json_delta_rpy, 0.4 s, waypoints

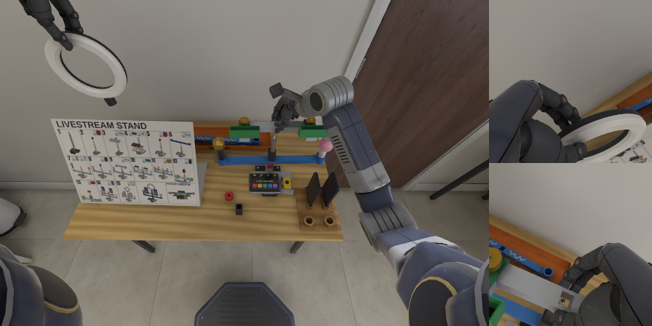R 588 -101 319, 0 29 -96, 100 0 0, 20, tips 15 25 124, 25 60 125, 7 61 125, -10 43 56, -22 42 51. L 578 363 577, 0 0 -100, -100 -1 0, 16, tips 16 -30 125, 25 -61 126, 6 -61 125, -10 -43 56, -22 -42 51. Base. Head 0 55. Camera 108 1 804, 57 0 -82, 0 -100 0

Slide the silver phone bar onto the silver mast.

{"right": {"position": {"x": 9.9, "y": -1.6, "z": -11.0}, "rotation": {"roll": 0.0, "pitch": -0.4, "yaw": -0.1}, "grip": 0.06, "thumb": {"thumb_x": 4.0, "thumb_y": 30.7, "thumb_z": -11.2}, "index": {"index_x": -3.5, "index_y": -14.3, "index_z": -5.3}, "middle": {"middle_x": -1.8, "middle_y": -13.6, "middle_z": -7.0}, "ring": {"ring_x": -0.4, "ring_y": -0.5, "ring_z": -0.3}, "little": {"little_x": 0.5, "little_y": -0.3, "little_z": 0.3}}, "left": {"position": {"x": -1.1, "y": -0.2, "z": 0.9}, "rotation": {"roll": -0.1, "pitch": 0.1, "yaw": 0.0}, "grip": 0.01, "thumb": {"thumb_x": 5.1, "thumb_y": -29.8, "thumb_z": -11.9}, "index": {"index_x": -4.2, "index_y": 17.6, "index_z": -7.1}, "middle": {"middle_x": -1.1, "middle_y": 9.8, "middle_z": -3.9}, "ring": {"ring_x": -0.1, "ring_y": 0.6, "ring_z": 0.2}, "little": {"little_x": 0.5, "little_y": 0.5, "little_z": 0.3}}, "base": {"forward": 0.0, "left": -0.1, "turn_left": 0.0}}
